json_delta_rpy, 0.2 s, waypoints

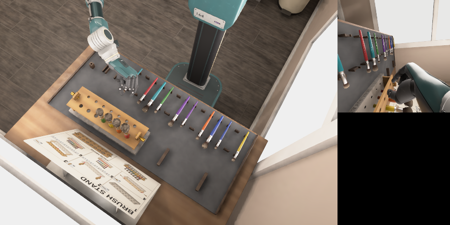R 502 -131 136, 65 27 -71, -28 95 11, 10, tips 15 29 124, 15 65 125, 6 43 74, -10 40 66, -21 39 59. Base. Camera 857 190 1083, -36 -14 -92, -48 88 6

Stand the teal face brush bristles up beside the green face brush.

{"arm": {"position": {"x": -4.9, "y": 12.2, "z": -6.9}, "rotation": {"roll": -0.9, "pitch": 9.1, "yaw": -1.8}, "thumb": {"thumb_x": 0.1, "thumb_y": -0.7, "thumb_z": 0.3}, "index": {"index_x": -0.3, "index_y": -0.5, "index_z": -0.1}, "middle": {"middle_x": -0.1, "middle_y": 0.1, "middle_z": -0.6}, "ring": {"ring_x": -0.1, "ring_y": 0.0, "ring_z": -0.3}, "little": {"little_x": 0.2, "little_y": 0.5, "little_z": -0.4}}, "base": {"forward": 0.1, "left": 0.2, "turn_left": 0.0}}
